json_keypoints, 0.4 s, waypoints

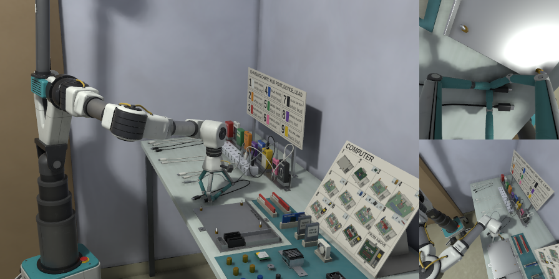R 416 -567 -18, 0 0 -100, -93 36 0, 2, tips 0 -3 167, 7 4 166, -9 6 167. Base. Camera -619 -1906 796, 57 76 -31, 80 -60 1
{"arm": {"points": [416.3, -566.6, 101.9, 426.6, -570.7, -18.1, 406.2, -562.7, -18.1], "thumb": [0.0, -2.5, 167.1], "index": [7.0, 4.2, 166.3], "middle": [-9.4, 6.3, 167.5]}, "base": [0.0, 0.0, 0.000]}

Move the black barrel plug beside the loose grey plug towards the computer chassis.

{"arm": {"points": [415.5, -566.1, 99.7, 425.2, -569.9, -20.3, 406.5, -562.7, -20.3], "thumb": [0.0, 1.3, 164.6], "index": [4.8, 3.2, 164.9], "middle": [-5.3, 2.5, 165.4]}, "base": [0.1, 0.0, 0.000]}
